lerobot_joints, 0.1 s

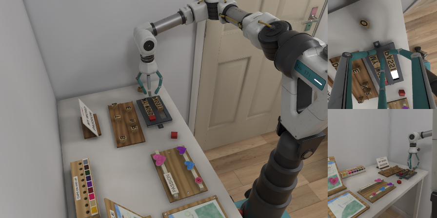R joints 59 88 -71 92 -94 78 51, 398 -544 58, -4 -3 -100, -69 72 1, 33, tips 0 -29 200, 25 15 199, -9 6 200. Torso joints 367. Base. Camera 655 490 892, -23 -72 -66, -95 30 0
{"j1.pos": 58.5, "j2.pos": 88.5, "j3.pos": -71.0, "j4.pos": 92.4, "j5.pos": -93.6, "j6.pos": 78.5, "j7.pos": 50.9, "grip.pos": 19, "thumb_x.pos": 0.0, "thumb_y.pos": -28.7, "thumb_z.pos": 199.5, "index_x.pos": 25.0, "index_y.pos": 14.7, "index_z.pos": 199.1, "middle_x.pos": -9.5, "middle_y.pos": 5.5, "middle_z.pos": 199.6, "t1.pos": 366.6, "forward.pos": 0.0, "left.pos": 0.0, "turn_left.pos": 0.0}

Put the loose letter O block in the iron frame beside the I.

{"j1.pos": 59.6, "j2.pos": 85.3, "j3.pos": -70.0, "j4.pos": 79.7, "j5.pos": -95.0, "j6.pos": 80.7, "j7.pos": 57.9, "grip.pos": 19, "thumb_x.pos": 0.0, "thumb_y.pos": -28.6, "thumb_z.pos": 199.6, "index_x.pos": 25.3, "index_y.pos": 14.8, "index_z.pos": 199.0, "middle_x.pos": -9.7, "middle_y.pos": 5.0, "middle_z.pos": 199.2, "t1.pos": 366.7, "forward.pos": 0.0, "left.pos": 0.0, "turn_left.pos": 0.0}
